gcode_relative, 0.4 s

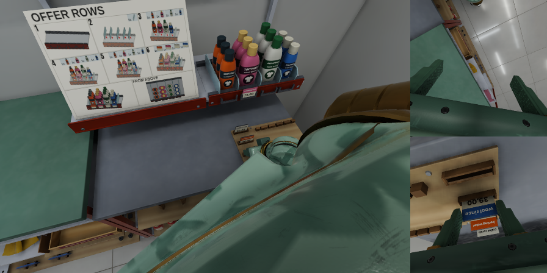R 224 -407 849, 48 -23 -85, 44 90 0, 55. L 324 379 1350, 1 1 -100, -43 90 0, 110. Base. Head -41 56. Camera 91 -46 1455, 42 -36 -83, -66 -75 0

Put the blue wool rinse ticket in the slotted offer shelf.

T1 G91 G1 X2.3 Y-6.5 Z29.2 A0.0 B0.0 C0.0 S45.1
